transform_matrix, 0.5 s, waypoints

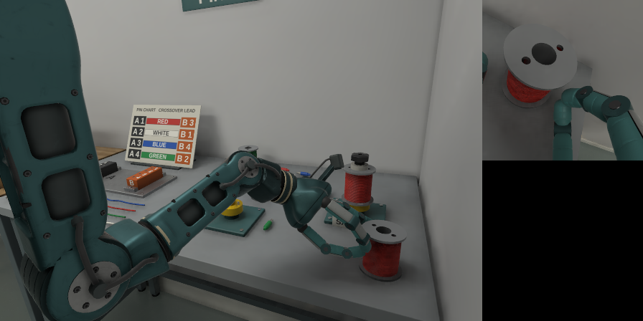R 448 -159 63, 21 -79 -57, -97 -26 0, 51, tips 0 -87 151, 7 4 151, -6 3 151. Base. Camera -3 -329 377, 68 66 -31, 68 -73 -6
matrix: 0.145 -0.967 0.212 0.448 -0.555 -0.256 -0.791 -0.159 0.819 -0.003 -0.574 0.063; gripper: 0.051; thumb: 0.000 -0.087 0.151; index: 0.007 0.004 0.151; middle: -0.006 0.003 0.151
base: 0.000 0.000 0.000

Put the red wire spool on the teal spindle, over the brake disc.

matrix: 0.150 -0.964 0.218 0.461 -0.554 -0.264 -0.790 -0.184 0.819 -0.003 -0.574 0.036; gripper: 0.036; index: 0.001 0.000 0.148; middle: -0.001 0.000 0.148
